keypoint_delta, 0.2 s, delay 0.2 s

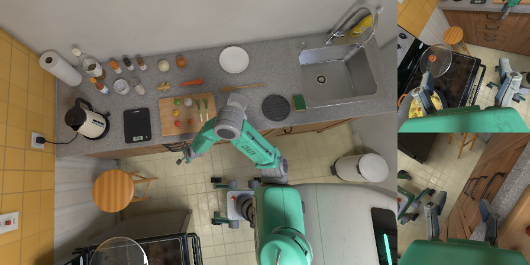R -115 1224 111, -35 94 -4, -43 -13 90, 68. L -61 858 -510, -50 66 56, 78 7 62, 116. Base. Camera 1398, -2 98 20, 100 2 0

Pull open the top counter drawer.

R510547483463502569474462534 L500500500499501500499501500 B500500500
